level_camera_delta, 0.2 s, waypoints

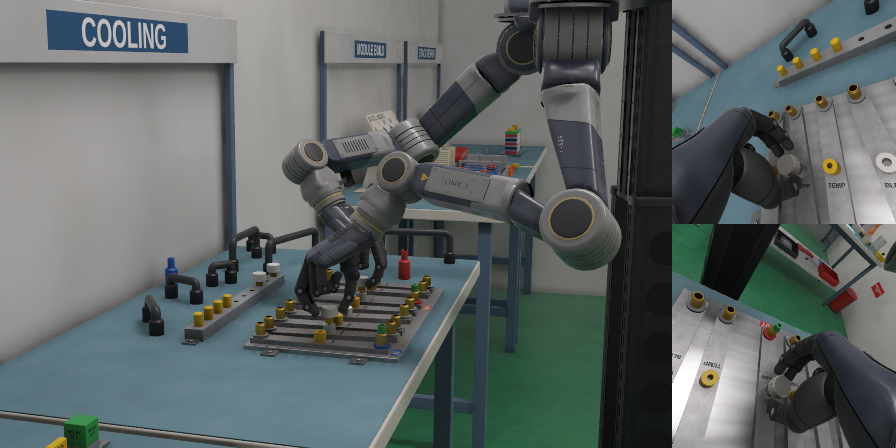R 46 384 1591, 0 100 -1, 83 0 -56, 31, tips 15 24 124, 24 69 125, 6 70 126, -10 40 66, -22 40 59. L -11 381 1390, -1 100 1, 99 1 14, 31, tips 15 -24 124, 24 -70 126, 6 -70 126, -10 -40 66, -21 -39 60. Base. Camera 440, 0 18 98, 100 0 0

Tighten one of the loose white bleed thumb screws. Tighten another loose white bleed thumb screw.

R501500499500500500499t500500500i500500500m500500500r500500499l500500499 L501502500499500500499t500500500i500500500m500500500l500500500 B500500500
